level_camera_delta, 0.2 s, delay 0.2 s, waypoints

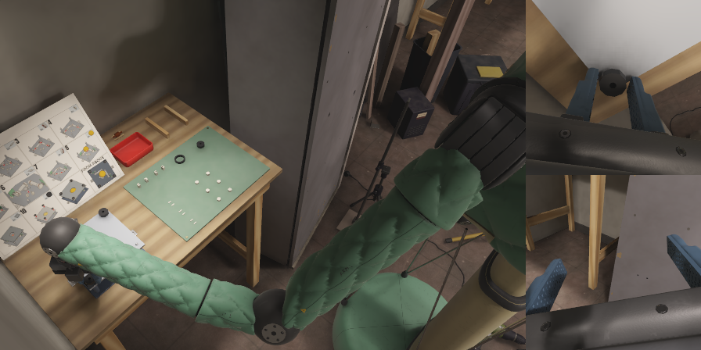R 548 1290 892, -97 14 17, 11 -34 93, 110. L -417 1042 486, 0 100 0, 100 0 3, 33. Base. Camera 1983, 2 78 63, 100 -3 0

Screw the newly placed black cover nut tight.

R500500501501499500500 L500499500500501500467 B500500500
